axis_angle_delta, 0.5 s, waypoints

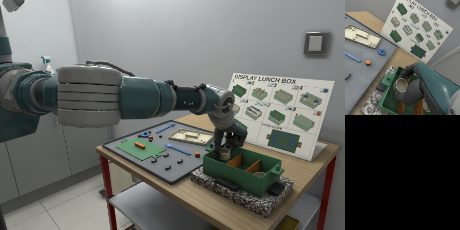R 439 -532 92, 1 15 -99, 99 -12 -1, 33, tips 15 23 124, 24 70 125, 6 71 125, -10 42 56, -22 41 52. Base. Camera -190 -855 434, 73 61 -30, 63 -78 -4

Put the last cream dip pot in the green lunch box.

position: -0.1 0.0 -3.2; rotation: 0.07 0.04 1.00 1.0; gripper: 1.8; thumb: 0.1 1.6 -0.4; index: -0.1 -1.0 -0.2; middle: -0.1 -1.0 -0.3; ring: 0.1 -0.1 0.0; little: 0.0 0.0 0.0
